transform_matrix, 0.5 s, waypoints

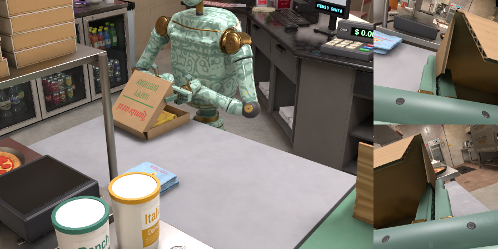R 412 -117 1020, 98 -9 18, -8 -99 -9, 2. L 429 130 1016, 100 8 6, 7 -100 7, 2. Base. Camera 1730 1556 1810, -64 -64 -43, -70 71 -1
right matrix: -0.189 -0.079 0.979 0.412 -0.071 -0.993 -0.094 -0.117 0.979 -0.087 0.182 1.020; gripper: 0.002
left matrix: -0.063 0.071 0.995 0.429 0.065 -0.995 0.075 0.130 0.996 0.069 0.058 1.016; gripper: 0.002
base: 0.000 0.000 0.000

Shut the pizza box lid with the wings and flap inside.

right matrix: -0.189 -0.058 0.980 0.409 -0.067 -0.995 -0.072 -0.116 0.980 -0.080 0.184 1.018; gripper: 0.000
left matrix: -0.063 0.065 0.996 0.428 0.051 -0.996 0.069 0.128 0.997 0.055 0.059 1.012; gripper: 0.000
base: 0.000 -0.001 0.000
